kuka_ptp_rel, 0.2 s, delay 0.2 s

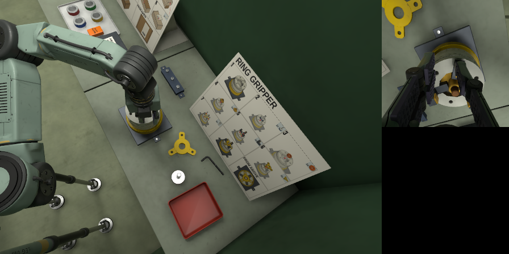R joints -76 107 63 119 -118 -104 54, 582 71 158, 1 -1 -100, -96 27 -1, 29. Torso joints 613. Base. Camera 537 -190 760, 24 27 -93, 90 -42 11

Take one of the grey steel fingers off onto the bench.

PTP_REL {A1 -0.91, A2 -1.13, A3 1.68, A4 2.02, A5 1.37, A6 1.37, A7 0.35}
